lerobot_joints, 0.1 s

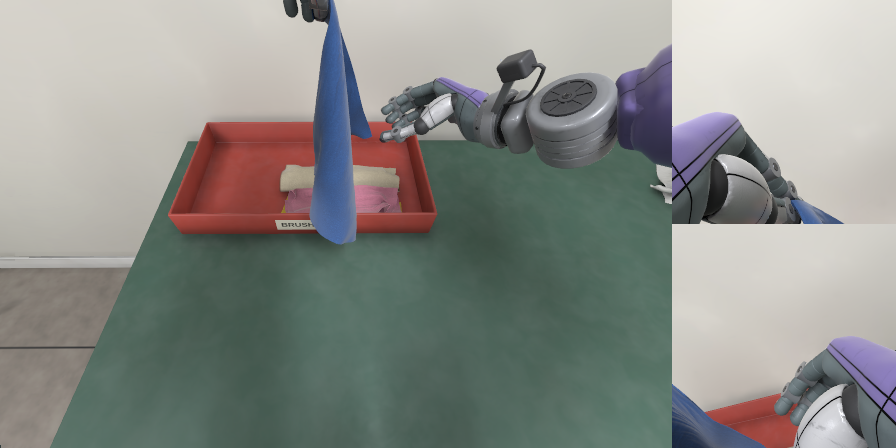R joints 143 51 -144 120 165 19 8, 525 -82 280, 14 83 -54, 99 -17 0, 43, tips 15 18 125, 21 76 126, 4 76 125, -13 76 122. L joints 149 31 -103 130 50 -84 107, 485 18 442, 53 -7 -85, -85 -2 -53, 0, tips 16 -46 125, 23 -53 126, 5 -42 123, -13 -47 122. Torso joints 471. Base. Head 0 54. Camera 140 0 549, 59 0 -81, 0 -100 0
{"right_j1.pos": 143.1, "right_j2.pos": 50.9, "right_j3.pos": -144.1, "right_j4.pos": 120.3, "right_j5.pos": 164.9, "right_j6.pos": 19.4, "right_j7.pos": 8.4, "right_grip.pos": 44, "right_thumb_x.pos": 14.9, "right_thumb_y.pos": 18.0, "right_thumb_z.pos": 124.5, "right_index_x.pos": 21.3, "right_index_y.pos": 75.7, "right_index_z.pos": 125.5, "right_middle_x.pos": 3.8, "right_middle_y.pos": 75.7, "right_middle_z.pos": 125.1, "right_ring_x.pos": -12.7, "right_ring_y.pos": 76.1, "right_ring_z.pos": 122.0, "left_j1.pos": 149.2, "left_j2.pos": 31.0, "left_j3.pos": -103.4, "left_j4.pos": 130.5, "left_j5.pos": 50.0, "left_j6.pos": -83.7, "left_j7.pos": 107.4, "left_grip.pos": 0, "left_thumb_x.pos": 16.3, "left_thumb_y.pos": -46.1, "left_thumb_z.pos": 124.6, "left_index_x.pos": 22.9, "left_index_y.pos": -52.8, "left_index_z.pos": 126.4, "left_middle_x.pos": 4.7, "left_middle_y.pos": -42.5, "left_middle_z.pos": 123.5, "left_ring_x.pos": -12.7, "left_ring_y.pos": -47.4, "left_ring_z.pos": 122.0, "t1.pos": 470.5, "forward.pos": 0.0, "left.pos": 0.0, "turn_left.pos": 0.0, "pan.pos": 0.1, "tilt.pos": 54.1}

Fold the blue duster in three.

{"right_j1.pos": 142.4, "right_j2.pos": 46.1, "right_j3.pos": -144.6, "right_j4.pos": 119.6, "right_j5.pos": 165.2, "right_j6.pos": 22.2, "right_j7.pos": 10.8, "right_grip.pos": 44, "right_thumb_x.pos": 14.8, "right_thumb_y.pos": 18.3, "right_thumb_z.pos": 123.7, "right_index_x.pos": 21.2, "right_index_y.pos": 75.5, "right_index_z.pos": 124.8, "right_middle_x.pos": 3.9, "right_middle_y.pos": 75.7, "right_middle_z.pos": 125.0, "right_ring_x.pos": -12.7, "right_ring_y.pos": 75.9, "right_ring_z.pos": 121.9, "left_j1.pos": 149.2, "left_j2.pos": 31.0, "left_j3.pos": -103.4, "left_j4.pos": 130.5, "left_j5.pos": 49.9, "left_j6.pos": -83.7, "left_j7.pos": 107.4, "left_grip.pos": 0, "left_thumb_x.pos": 20.4, "left_thumb_y.pos": -83.9, "left_thumb_z.pos": 102.6, "left_index_x.pos": 17.7, "left_index_y.pos": -24.7, "left_index_z.pos": 112.6, "left_middle_x.pos": 5.5, "left_middle_y.pos": -34.9, "left_middle_z.pos": 118.4, "left_ring_x.pos": -12.7, "left_ring_y.pos": -47.3, "left_ring_z.pos": 122.0, "t1.pos": 470.5, "forward.pos": 0.0, "left.pos": 0.0, "turn_left.pos": 0.0, "pan.pos": -0.1, "tilt.pos": 54.1}
